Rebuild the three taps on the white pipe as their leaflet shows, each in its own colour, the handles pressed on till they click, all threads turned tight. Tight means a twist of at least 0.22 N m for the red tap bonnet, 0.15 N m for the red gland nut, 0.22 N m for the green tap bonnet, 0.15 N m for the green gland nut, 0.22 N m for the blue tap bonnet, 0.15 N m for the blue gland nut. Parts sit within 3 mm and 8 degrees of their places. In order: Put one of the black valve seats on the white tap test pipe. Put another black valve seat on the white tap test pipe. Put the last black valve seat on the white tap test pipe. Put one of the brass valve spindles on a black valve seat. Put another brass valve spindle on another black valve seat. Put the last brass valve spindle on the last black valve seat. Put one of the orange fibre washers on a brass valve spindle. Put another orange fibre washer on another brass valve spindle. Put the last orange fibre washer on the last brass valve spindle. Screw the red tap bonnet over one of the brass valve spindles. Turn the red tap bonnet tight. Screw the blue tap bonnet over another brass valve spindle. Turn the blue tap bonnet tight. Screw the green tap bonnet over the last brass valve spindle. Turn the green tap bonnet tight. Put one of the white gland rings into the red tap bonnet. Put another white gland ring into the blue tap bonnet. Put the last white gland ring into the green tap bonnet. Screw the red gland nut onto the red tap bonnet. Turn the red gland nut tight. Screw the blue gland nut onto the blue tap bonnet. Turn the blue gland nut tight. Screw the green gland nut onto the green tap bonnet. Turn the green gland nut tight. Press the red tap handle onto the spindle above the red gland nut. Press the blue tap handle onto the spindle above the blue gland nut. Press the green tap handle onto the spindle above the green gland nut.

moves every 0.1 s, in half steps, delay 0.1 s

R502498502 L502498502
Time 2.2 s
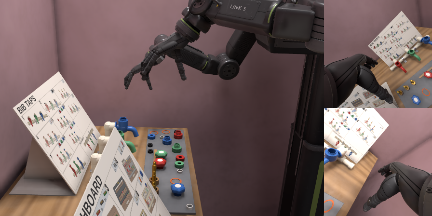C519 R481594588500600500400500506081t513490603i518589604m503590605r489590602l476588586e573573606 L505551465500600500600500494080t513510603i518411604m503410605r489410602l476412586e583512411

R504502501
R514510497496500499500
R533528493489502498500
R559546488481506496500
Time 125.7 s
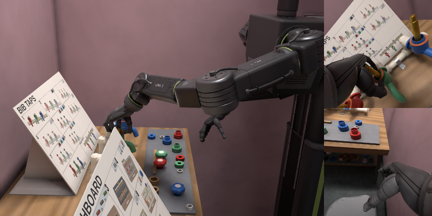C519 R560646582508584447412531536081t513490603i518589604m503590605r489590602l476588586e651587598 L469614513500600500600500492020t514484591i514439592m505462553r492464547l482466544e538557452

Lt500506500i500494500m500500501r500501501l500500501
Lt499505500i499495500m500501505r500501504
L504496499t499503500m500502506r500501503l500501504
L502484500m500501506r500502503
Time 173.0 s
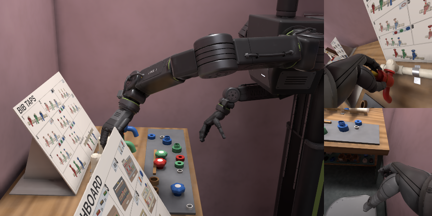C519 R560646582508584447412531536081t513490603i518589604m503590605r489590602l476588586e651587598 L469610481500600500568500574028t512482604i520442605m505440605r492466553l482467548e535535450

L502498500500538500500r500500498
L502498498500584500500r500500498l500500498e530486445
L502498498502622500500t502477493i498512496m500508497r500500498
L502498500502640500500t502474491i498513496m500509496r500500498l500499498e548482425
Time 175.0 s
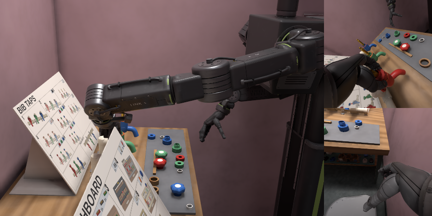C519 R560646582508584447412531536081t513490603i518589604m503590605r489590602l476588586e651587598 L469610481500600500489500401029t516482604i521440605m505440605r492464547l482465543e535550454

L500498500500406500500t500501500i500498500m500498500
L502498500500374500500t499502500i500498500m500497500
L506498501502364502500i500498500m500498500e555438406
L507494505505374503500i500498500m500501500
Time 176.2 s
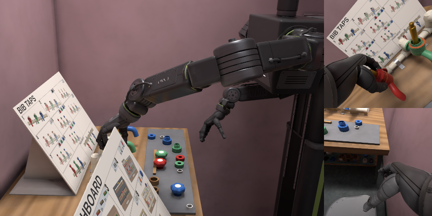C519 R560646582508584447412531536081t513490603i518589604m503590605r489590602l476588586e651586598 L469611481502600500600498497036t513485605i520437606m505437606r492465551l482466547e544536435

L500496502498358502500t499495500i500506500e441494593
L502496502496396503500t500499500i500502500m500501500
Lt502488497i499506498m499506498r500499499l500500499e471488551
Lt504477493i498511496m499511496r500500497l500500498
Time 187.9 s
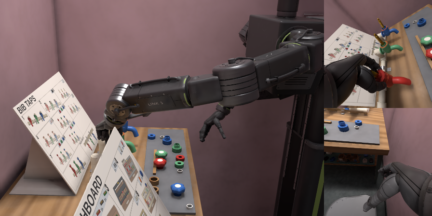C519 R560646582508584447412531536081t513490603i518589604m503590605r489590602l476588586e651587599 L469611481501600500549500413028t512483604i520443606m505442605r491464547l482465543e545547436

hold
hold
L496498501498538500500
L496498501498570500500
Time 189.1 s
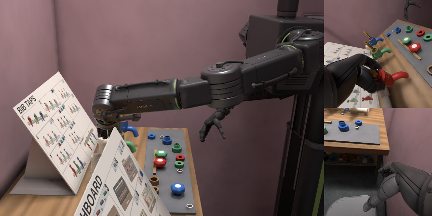C519 R560646582508584447412531536081t513490603i518589604m503590605r489590602l476588586e651587598 L468611481500600500514500401027t509482604i521442606m506442605r491464547l482465543e539551445

hold
L498498502500526500500
L498498502500550500500t503470490i497516495
L499496504500550500500
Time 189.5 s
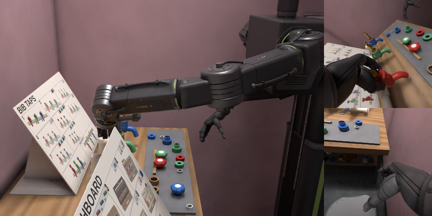C519 R560646582508584447412531536081t513490603i518589604m503590605r489590602l476588586e651587599 L468611481500600500511500401027t509482604i521442606m506442605r491464547l482465543e539551446

hold
L501496504
hold
hold
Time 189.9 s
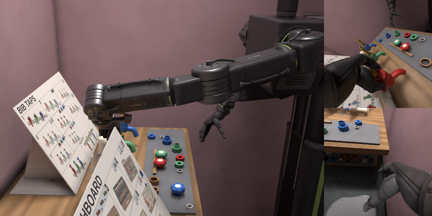C519 R560646582508584447412531536081t513490603i518589604m503590605r489590602l476588586e651587598 L468611481500600500489500401027t510482604i520442606m505442605r491464547l482465543e535552455

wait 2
Lt502477493i498513496m500509496
Lt500492499i499505499m500503499
L498498502500494500500t500501500i500499500m500499500
L498498500500458500500t500501500i500499500m500499500e525490442
L500498500500416500500t499501500i500498500m500498500
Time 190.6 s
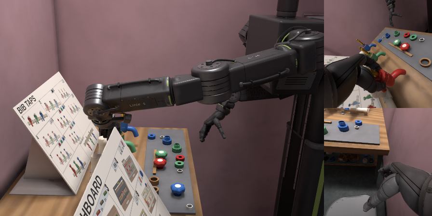C519 R560646582508584447412531536081t513490603i518589604m503590605r489590602l476588586e651587599 L468611481500600500490500401030t511483605i520441606m506441605r491464547l482465543e535552455

L502498500500382500500t499502500i500498500m500498500
L506496499500364502500t500504500i500496500m500496500r500501501l500500501e564450389
L507494503503368504500t502502500i500497500r500502503l500500502e546426424
L507496505505382505500t502500500i500499500r500501505l501502504
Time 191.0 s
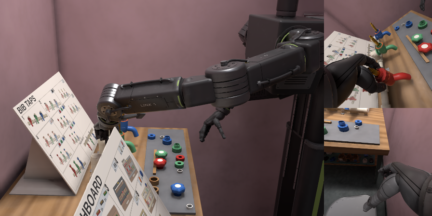C519 R560646582508584447412531536081t513490603i518589604m503590605r489590602l476588586e651587599 L467611480501600497543497410035t510486605i520437606m506439605r491465547l482465543e543548439

L507498507507394505500t502498500l500501503
L507498505505400503500r500500502l501502503e502462491
Re498502500 L507496505504396501500r500500502l500501503e502500498
L502496502502386502500
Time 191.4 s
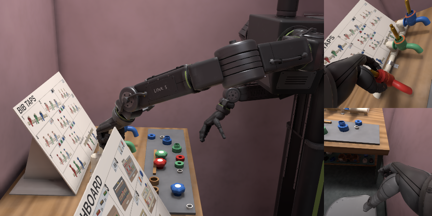C519 R560646582508584447412531536081t513490603i518589604m503590605r489590602l476588586e651587599 L468611481501600499588498453037t512486605i520436606m506437605r491466552l482466547e546535434

L498494500501372504500r500500502
L498494500499360504500r500500502l500500501e463516550
L500496500499354504500e448504576
L502496502496362503500t500496500i500505499m500503500e438482596
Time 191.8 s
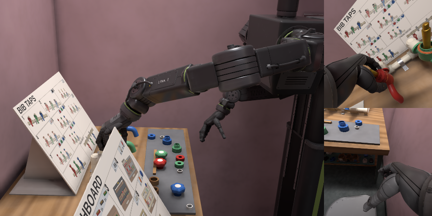C519 R560646582508584447412531536081t513490603i518589604m503590605r489590602l476588586e651587599 L469611481502600501598498518036t512485605i520436606m506437605r491466554l482467549e543539437

L502496502496400501500t500499500i500507499m500505500r500500501e451474583
L500496502496444501500
L500494502t501499500i499500500m499500500
Lt502486497i499504499m499505498r500500499l501500499
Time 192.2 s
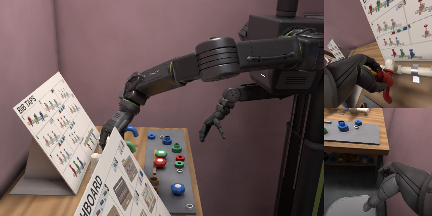C519 R560646582508584447412531536081t513490603i518589604m503590605r489590602l476588586e651587599 L468611481500600501570500572032t512485605i521441605m506439606r491466555l482467550e536536449

Lt503475493i498509498m499510496r500500497l501500498
Lt504469489i498514496m500514494
Lt503471490m500514495l501500498
Lt503475493i499512497m500513496r500500498l501500498
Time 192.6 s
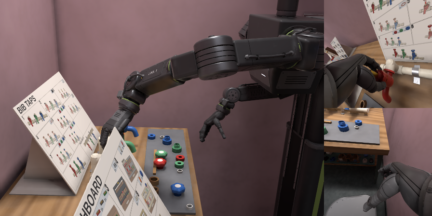C519 R560646582508584447412531536081t513490603i518589604m503590605r489590602l476588586e651586599 L468610481500600500568500574028t512481604i520441605m505440605r491466553l482467548e535536450

L502498500500524500500t503478494i499511497m500511497r500500498e507490486
L502498500500562500500t502479495i499510498m500510497r500500498l500500498
L502498500500572500500t502479494r500500498l500500498
L502498500500554500500r500500498
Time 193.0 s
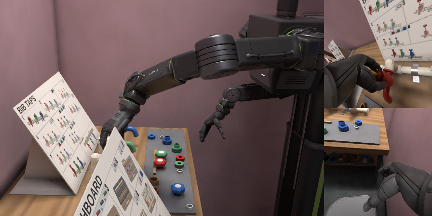C519 R560646582508584447412531536081t513490603i518589604m503590605r489590602l476588586e651587599 L468611481500600500575500566028t512482604i520442605m505440605r492466551l483467546e536535448

Lt502476492i498511497m500511496r500499498l500499498
Lt502473491i498513496m500513495r500499498
Lt502470490i498514496m500514495
Lt502470489r500499499l500499499
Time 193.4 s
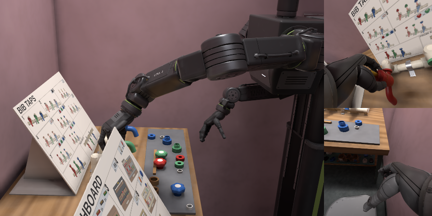C519 R560646582508584447412531536081t513490603i518589604m503590605r489590602l476588586e651587599 L469611481500600500589500546028t513482604i520442605m505440605r492466549l482466544e539534444

L502498500500508502500r500499499
L502498502500542500500m500513495e514488479
L502498502500570500500
L500498500500564500500
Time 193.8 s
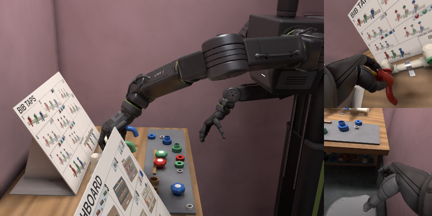C519 R560646582508584447412531536081t513490603i518589604m503590605r489590602l476588586e651587599 L469611481500600500591500541028t513482604i521442605m505441605r492465548l482466543e539534443

L500498500500540502500
hold
hold
Lt501470489r500499499l500499500
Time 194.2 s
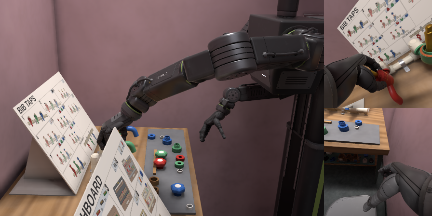C519 R560646582508584447412531536081t513490603i518589604m503590605r489590602l476588586e651587599 L469611481500600500599500514028t513482604i521442605m505441605r492465547l482465543e542533439

hold
L500498500500524500500
L502498502500562498500
L502498500500572500500
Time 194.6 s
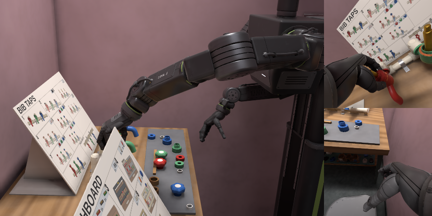C519 R560646582508584447412531536081t513490603i518589604m503590605r489590602l476588586e651587599 L469611481500600500599500511027t512482604i521443605m505441605r492464547l482465543e542533438

L500498500500552502500
hold
hold
hold
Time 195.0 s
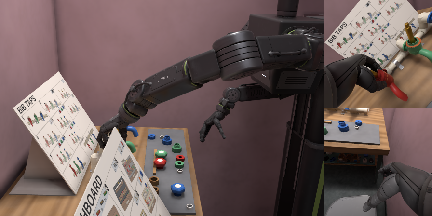C519 R560646582508584447412531536081t513490603i518589604m503590605r489590602l476588586e651587599 L469611481500600500598500480028t514482605i521442605m505441605r492464547l482465543e544532436

hold
L500498502500524500500t499470489e505500495
L500498502500544500500e506514491
L500498502500544500500
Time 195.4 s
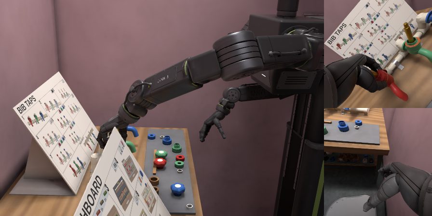C519 R560646582508584447412531536081t513490603i518589604m503590605r489590602l476588586e651587599 L469611481500600500597500477027t514482605i521442605m505441605r492464547l482465543e545532435

hold
Lt497470489
hold
hold
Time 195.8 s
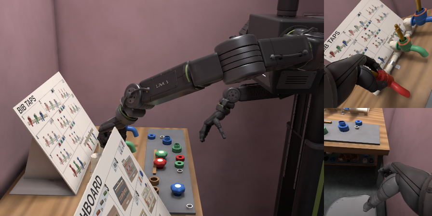C519 R560646582508584447412531536081t513490603i518589604m503590605r489590602l476588586e651587599 L469611481500600500591500459028t515482605i520442605m505441605r492464547l482465543e545533434

Lt495470489
L500498500500514500500
L500498500500536500500
L500498500502544500500t494470489m500512496
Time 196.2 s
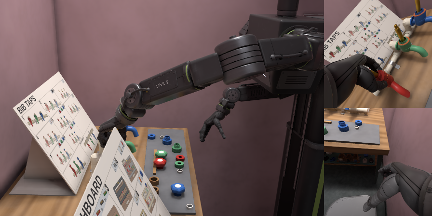C519 R560646582508584447412531536081t513490603i518589604m503590605r489590602l476588586e651587599 L469611481500600500591500458028t515482605i520442605m505441605r492464547l482465543e545534434

L500498500502534500500
Lt492470489
hold
hold
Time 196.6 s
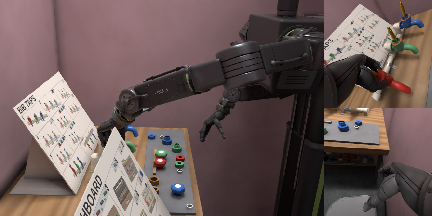C519 R560646582508584447412531536081t513490603i518589604m503590605r489590602l476588586e651587599 L469611481501600500581500442027t517482605i520442605m505441605r492464547l482465543e546537433

Lt490470489
L500498502500506502500
L500498500500524500500t489470489
L500498500500544500500
